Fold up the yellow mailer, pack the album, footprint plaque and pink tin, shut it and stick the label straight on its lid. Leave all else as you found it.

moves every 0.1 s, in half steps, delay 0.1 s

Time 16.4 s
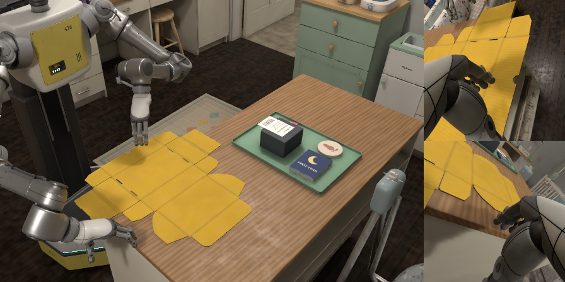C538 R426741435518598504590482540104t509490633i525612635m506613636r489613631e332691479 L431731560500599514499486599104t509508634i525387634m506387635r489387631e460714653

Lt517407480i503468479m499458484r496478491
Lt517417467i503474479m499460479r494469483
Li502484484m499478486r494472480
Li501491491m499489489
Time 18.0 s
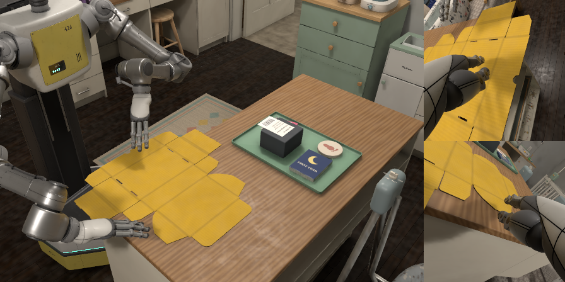C538 R426741435518598504590482540040t530603603i529653608m505665611r481656606e332691479 L431731560500599514499486599038t530396601i528348609m505335610r481343605e460714653

R499524504503486492500i500502498 L490528493
R499538504506480487500 L484544487
R502542501504480486500 L484548487
R504536505503482488500i500500499 L487544491
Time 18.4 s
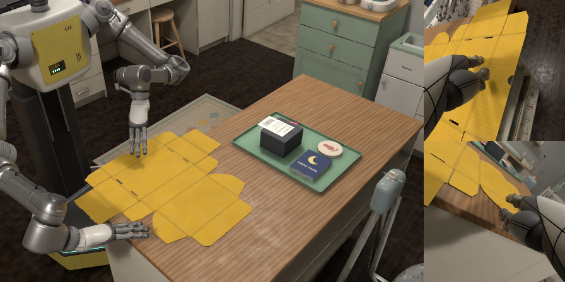C538 R427749434525596510583473550040t530604601i529655605m505666610r481657605e342691481 L429739557500599515499485599038t530396601i528348609m505335610r481343605e457718652

R501518510503488495500i500501499 L491540496
Ri500499500 L495536504
R496494509499500502500i500499501 L498526506
L497520505m500500501
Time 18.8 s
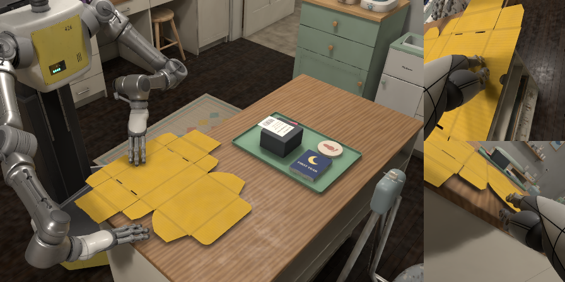C538 R428751435527595513579470553039t530604601i529655605m505666610r481657605e352686483 L428747557500599513499487599039t530396601i528348609m505333608r481343605e454721654

L499512502m500501502
Lm501502503
Lm502503503
R498494506 Lm501503504
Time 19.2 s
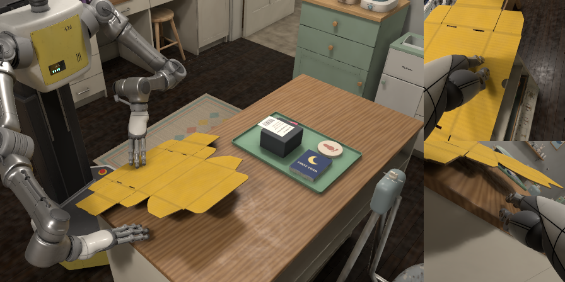C538 R427752435527595513579470553040t530604601i529655605m505666610r481657605e351687483 L428748557500599513499487599039t530396601i528348609m504333608r481343605e453722655

Lm501503504
hold
Lm501502502
R497496508
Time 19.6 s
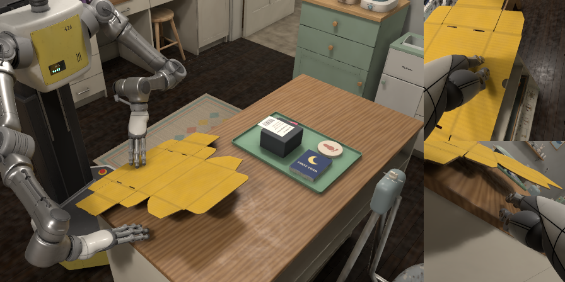C538 R427751435527595513579470553040t530604601i529655605m505666610r481657605e352687483 L428748557500599513499487599039t530396601i528348609m505333609r481343605e453722655

R515496524 Lm501502503
R541496551 Lm501504504
R557496566 Lm501503503
R560496569 Lm501502501
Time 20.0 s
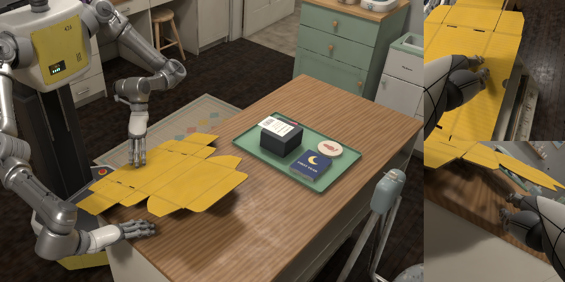C538 R435751443527596512579471553040t530604601i529655605m505666610r480657605e346694484 L427748557500599513499487599038t530396601i528348609m505334610r481343605e453722655

R561496567 Lm500503503
R561496564
R541498547 L501490503m500504505
R516498523 L501476503
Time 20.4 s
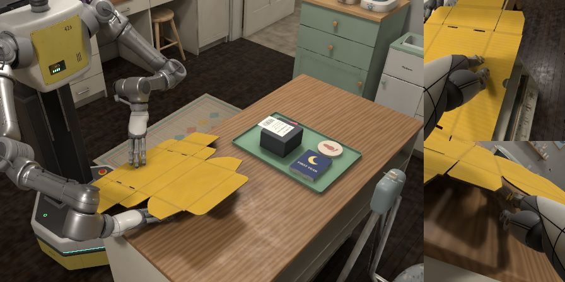C538 R447751455527596512579471553040t530604601i529655605m505666610r480657605e348699487 L428747557500599513499487599038t530396601i528348609m506335611r481343605e454722655

L501460498500492500500
L501450491497480501500m499498498
L503462473496474499500m499497497
Rm500500499 L504484455497472498500
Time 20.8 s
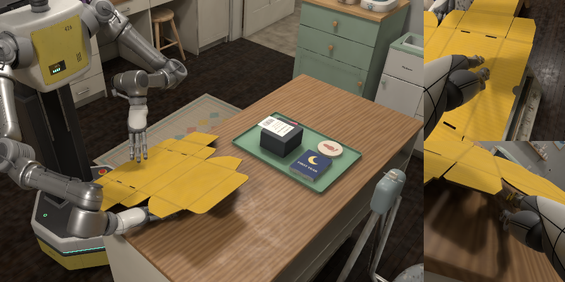C538 R447751456527595512579471553040t530604601i529655605m505665610r480657605e347699487 L428739554498599511487488598038t530396601i528348609m505336612r481343605e454720649

R501496503 L504500443497470498500
L505506441494470498500
L504508443494472498500m500500499
Rm500501500 L503508445494472498500
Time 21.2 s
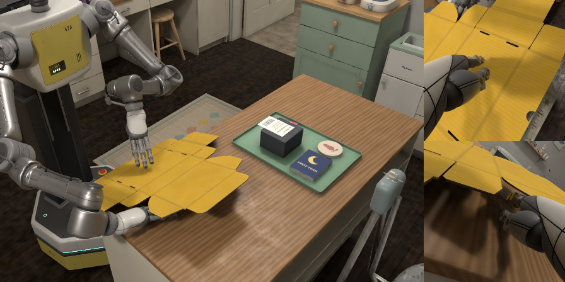C538 R447751456527595513579471553039t530604601i529655605m505665610r480657605e348699487 L430740543497600509468491594038t530396601i528348609m505335611r480343605e450722641

L502518461495480497500
Rm500499501 L501534484
R501490503496496492500m500499501 L500544500m500501502e494512513
R507482500492488480500 L499550504m501501502e494512516
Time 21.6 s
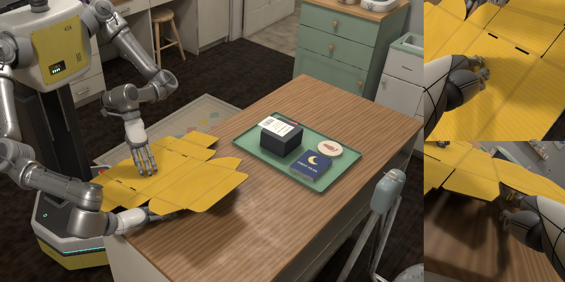C538 R447751456528595512579470554039t530604601i529654605m505665610r480657605e348699487 L430745535498600506457494590039t530396601i528348609m504333608r481343605e445724634

R508478498490484472500 L501540503503500502500m501501502
R510476499488484471500i501501498 L501528503m501503505
R503470502488484475500i501502497 Li501498498m501505506r501500500
R500458507487480477500 Li501499498m502507508r501501501
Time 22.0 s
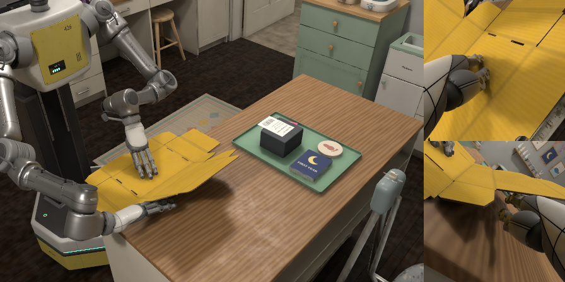C538 R450747455544589508566461565039t530604601i529653607m505666610r481657605e347700487 L430749535499600502457498590042t530396601i528345605m504330604r480342603e444726637

R496452514484476480500 Li501499498m502508509
R491450521484474484500 Li501499498m502507508r500502502
R484454528483474486500i500502498 Li501499498r500503503
R478458533480476487500 Lm502507508
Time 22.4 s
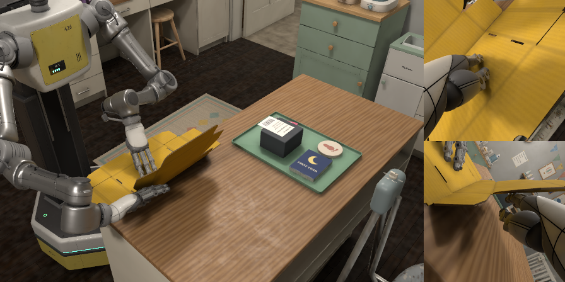C538 R448736459556583507545463581039t530604601i529654605m505666610r481657605e343700486 L430749535499600502457498590042t530396601i529345605m504330605r481343604e444726638

R473464537479478491500i501502498 Li501499497m502507509
R470472542480480494500 L499512504i501499496
R465484549481488504500 L499516504507502504500i501498495m502508510r500503503
R460496553481498518500 L501520503502502501500i501498495m502510512
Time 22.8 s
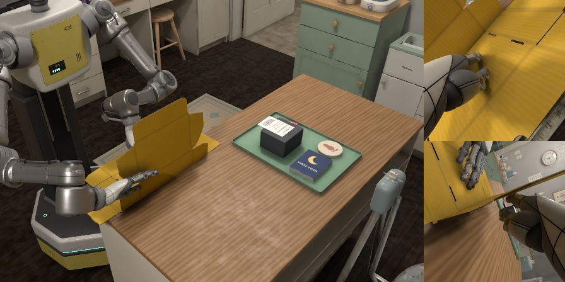C538 R442730467558582501533475591040t530604601i528655604m505666610r480657605e332702484 L430750535500600501457499590042t531395600i530344602m505330605r481343604e444727638

R460504553483506529500 L499522504498500499500t500502502i499500500m502511513r500503504
R463510548486512536500i503501499 L499524504497500498500m502512514
R468512544489516538500 L499524504497502498500t499502504i499501503r500503504
R473512540489518538500i504500499 L501524506496502499500t499503505i500502504m501513513r500502502
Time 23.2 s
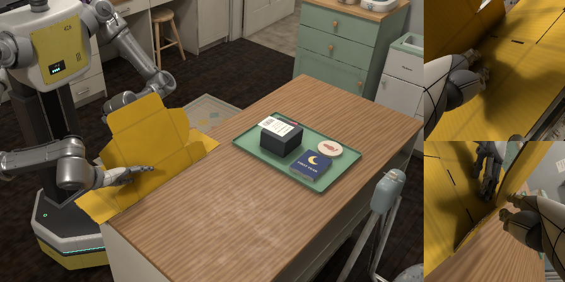C538 R434732475539591489543493590040t530604601i527657603m505666610r481657605e325701482 L430751534504600493457508590040t531394599i529344602m505332608r481344606e443729641

R478514536489520538500i504499501 L499522504500500500500t499502504i500502503
R482516534488520536500 Lt499503504
R489512524492514523500i503498502 Lt499504505m501511511
R494510513i505497503 Lr500500501
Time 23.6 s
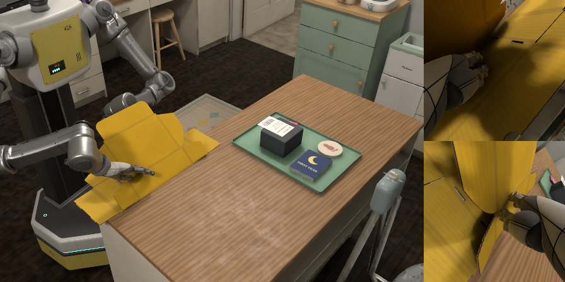C538 R428735482511597478556512582041t530604601i525658600m505666610r481657605e327697481 L430752534506599489457513589036t531392597i529345605m505334609r481345607e441731644

Ri506496505 Lt499505507m501512512r501500500
R499508504495498504500i507497504 Lr501500500
Rt500499502i508496505 Lt499505506r500502501
Rt500500501i508495506 Lt498506507r500500499
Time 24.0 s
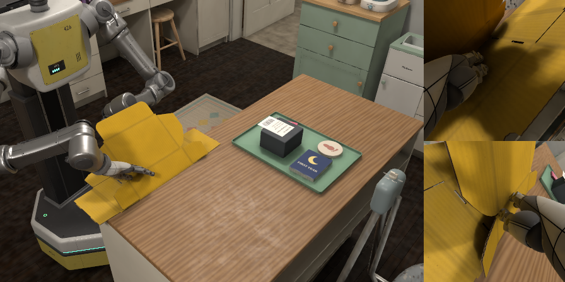C538 R428735482510597479557511581041t530604601i525658600m505666610r480657605e326697481 L430752534506599489457513589036t531392597i529345605m505334609r481345606e441731644

Rt500501500i509494507 Lt498507508
Rt500500501i509494507 Lt498506507m501512512r500499499
Ri510493507 Lt498509510
Ri510493508 Lr500499500
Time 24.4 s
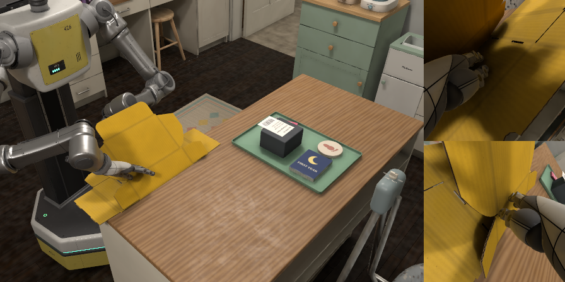C538 R428735482510597479557511581041t530604602i525658601m505666610r481657605e326697481 L430752534506599488457513589037t531392597i529345605m505334609r481344605e441731644

Ri511493508 Lt498509510
Ri511493508 Lt498507509
Rt500501499i512491509 Lt498508510m501513513
Rt500499501 L500516507
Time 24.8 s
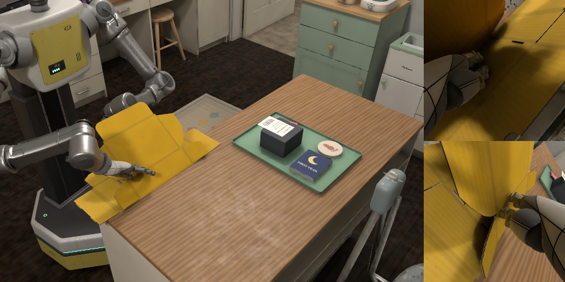C538 R428735482510597480558511581040t530605601i527657602m505666610r481657605e327697481 L430752534506599488457513589037t531393598i529345605m505334610r481343605e441731644

Rt500500501i512491509 Lt497511512
Ri512490509
Ri512490510
Ri512489510 Lt497509511
Lt497510511
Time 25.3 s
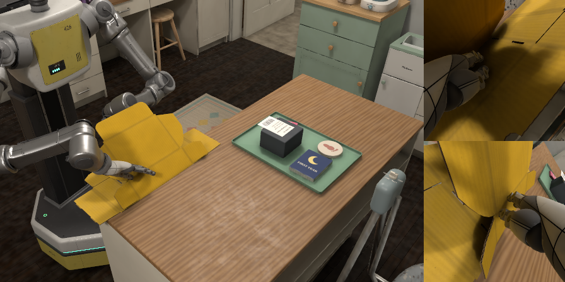C538 R428735482510597480558511581041t530604602i528657602m505666610r481657605e327697481 L430752534506599488457513589038t531394598i529345605m505334610r481343605e442731644

Ri512489510 Lt497511512m501512512
Ri511489511 Lt497513513
Ri511488511 Lt496515515
Lt496516515
Lt496516516m501512511
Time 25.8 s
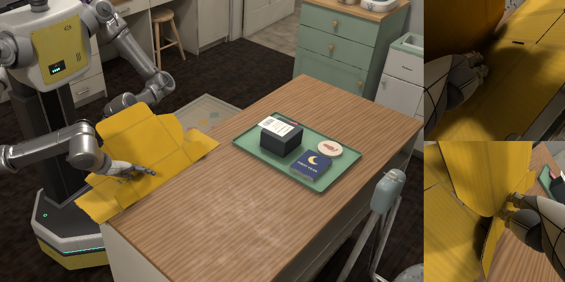C538 R428735483510597480558510581040t530604602i528656603m505666610r480657605e327697481 L431752534506599488457513589037t531393598i529345605m505335611r481343605e441731644

Ri512488511 Lt496517516
Lt496518517m501511510
Ri512487512 Lt496515515
Lt496517517
Lm501510509
Lt496515515
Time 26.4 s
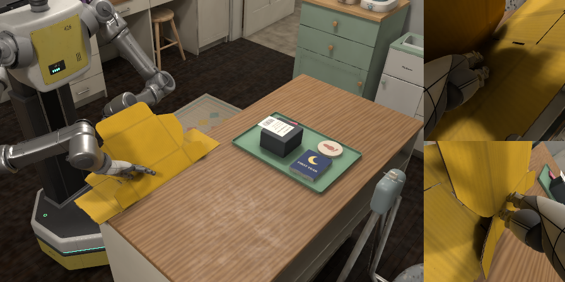C538 R428735483510597480558510581040t530604602i529656604m505666610r481657605e327697481 L430752534506599488457513589038t531394599i529345605m505336611r481343605e442731644

Ri511487512 Lt496515515
Lt496514515m500510510
Ri511486512
Lt496515516
Lm500509509
Lt496515515
Lm500508509
